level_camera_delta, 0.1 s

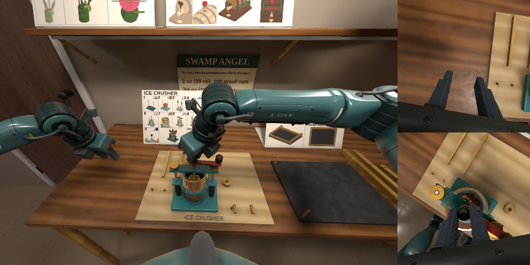R -14 312 290, -24 94 25, 73 0 68, 19. L -313 367 346, 4 94 34, 99 0 -14, 35. Base. Camera 550, 0 61 80, 100 0 0

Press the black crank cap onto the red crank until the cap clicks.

R500497500500500500481 L500499500 B500500500
